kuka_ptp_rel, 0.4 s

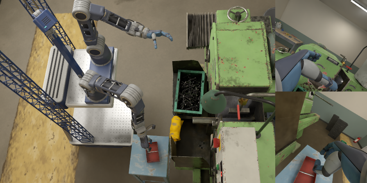R joints 27 61 -10 122 27 -40 47, 559 -455 870, 36 -3 -93, -8 -100 0, 11, tips 14 23 91, 15 56 91, 5 37 62, -8 34 55. L joints 0 -2 0 137 -30 -50 103, 663 27 1384, 51 -86 -8, -86 -50 -11, 81, tips 13 10 103, 18 -89 104, 3 -89 105, -11 -90 102. Torso joints 675. Camera 783 -899 2822, -16 39 -91, 99 6 -15

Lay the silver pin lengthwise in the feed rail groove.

R: PTP_REL {A1 8.28, A2 13.09, A3 0.99, A4 -7.26, A5 -16.94, A6 -8.72, A7 0.99}
R: GRIP(11.2)
